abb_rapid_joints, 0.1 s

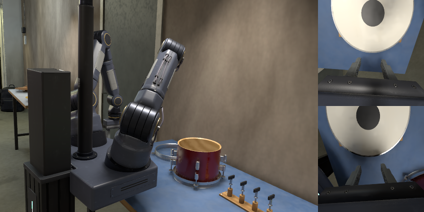R joints -37 57 13 115 -50 33 11, 280 68 89, 0 -1 -100, 99 -13 0, 52. L joints 10 29 -17 130 -35 17 -88, 311 312 89, -1 -1 -100, -99 13 1, 52. Torso joints 594. Base. Camera -509 -883 575, 68 71 -19, 73 -68 6
T_ROB_R: MoveAbsJ [-37.1,57.5,12.6,115.4,-49.6,33.4,10.6], vmax, fine, tool0;
T_ROB_R: g_MoveTo 51.6;
T_ROB_L: MoveAbsJ [9.7,29.4,-17.2,129.9,-35.4,17.1,-87.9], vmax, fine, tool0;
T_ROB_L: g_MoveTo 52.5;
Set_torso [593.8];
Set_base [0.0,0.0,0.0];

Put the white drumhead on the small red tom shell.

T_ROB_R: MoveAbsJ [-36.7,58.7,10.9,115.8,-51.7,29.3,11.4], vmax, fine, tool0;
T_ROB_L: MoveAbsJ [12.6,31.4,-15.7,128.8,-34.9,15.6,-89.4], vmax, fine, tool0;
